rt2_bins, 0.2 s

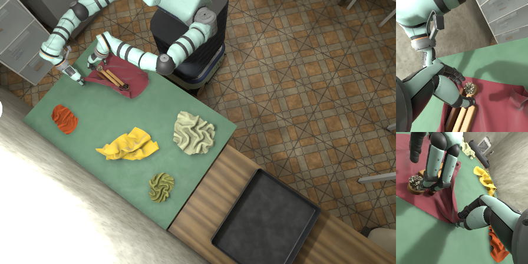R 719 -158 26, 1 -1 -100, 21 98 0, 0, tips 9 35 105, 18 38 104, 5 44 106. L 604 -131 46, 0 0 -100, -80 60 0, 44, tips 13 -11 104, 18 -68 106, 4 -67 106. Base. Camera 847 667 1245, -20 -15 -97, -57 82 -1

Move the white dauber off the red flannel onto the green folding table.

0 128 128 128 128 128 128 255 128 128 128 128 128 128 128 128 128 130 125 122 128 128 125 117 128 128 128 128 128 128 128 128 128 128 128 128
